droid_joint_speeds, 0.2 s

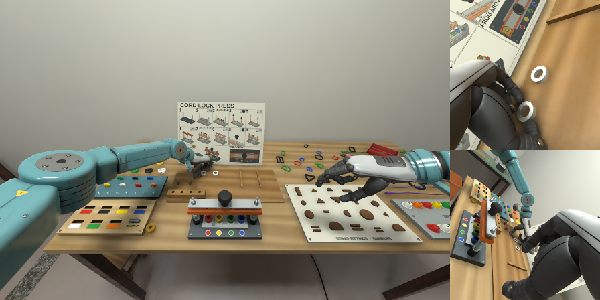R joints 121 89 -104 120 133 -48 -50, 441 -264 204, 16 34 -93, 39 84 37, 32, tips 15 14 124, 15 79 125, 6 44 74. L joints 98 16 -111 51 108 -33 -11, 698 98 3, 0 -1 -100, -77 64 0, 18, tips 17 -24 106, 17 -70 107, 6 -44 74. Torso joints 208. Base. Head 0 35. Camera 199 0 497, 81 0 -58, 0 -100 0

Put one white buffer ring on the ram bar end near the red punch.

[0.00, 0.00, 0.00, 0.00, 0.00, 0.00, 0.00, 0.67, 0.000, 0.000, 0.000, 0.000, 0.000, 0.000, 0.000, 0.000, 0.000, 0.00, 0.00, 0.00, 0.00, 0.00, 0.00, 0.00, 0.86, 0.000, 0.000, 0.000, -0.003, 0.011, 0.000, 0.000, 0.000, 0.000, 0.000, 0.000, 0.000, 0.00, 0.00, 0.00]
